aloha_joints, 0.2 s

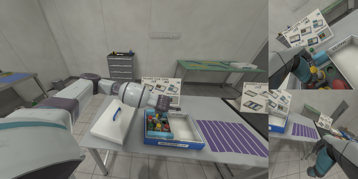R joints 86 102 -82 139 55 -52 51, 460 -424 232, 1 0 -100, 100 0 1, 60, tips 22 18 153, 30 98 155, 6 98 155. L joints 90 51 -93 118 39 -89 105, 652 208 126, -1 -3 -100, -84 -54 2, 25, tips 22 -34 153, 30 -79 155, 6 -79 154. Torso joints 524. Base. Head 39 34. Camera 151 56 698, 65 52 -56, 63 -78 0
[1.576, 0.893, -1.615, 2.065, 0.677, -1.553, 1.828, 0.21, 0.022, -0.034, 0.153, 0.030, -0.079, 0.155, 0.006, -0.079, 0.154, 1.494, 1.774, -1.431, 2.428, 0.958, -0.899, 0.889, 0.51, 0.022, 0.018, 0.153, 0.030, 0.098, 0.155, 0.006, 0.098, 0.155, 0.524, 0.000, 0.000, 0.000, 0.678, 0.589]

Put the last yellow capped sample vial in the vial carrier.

[1.551, 0.887, -1.621, 2.051, 0.650, -1.537, 1.837, 0.08, 0.022, -0.045, 0.151, 0.030, -0.072, 0.153, 0.006, -0.074, 0.153, 1.494, 1.774, -1.431, 2.428, 0.958, -0.899, 0.888, 0.50, 0.022, 0.018, 0.153, 0.030, 0.099, 0.155, 0.006, 0.099, 0.154, 0.524, 0.000, 0.000, 0.000, 0.678, 0.589]
